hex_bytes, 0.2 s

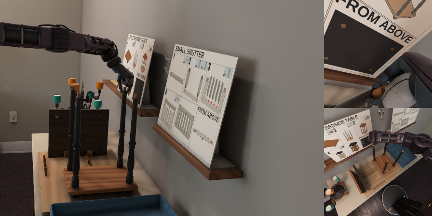R -133 295 1528, 0 100 0, 99 0 -17, 7, tips 12 24 104, 13 50 105, 6 38 53, -8 35 47, -18 35 42. Base. Camera 707, 2 23 97, 100 -9 0

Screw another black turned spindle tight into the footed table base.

8038027FF7FF8049A7FFF800800800800800800800800800800800800800800800800800800
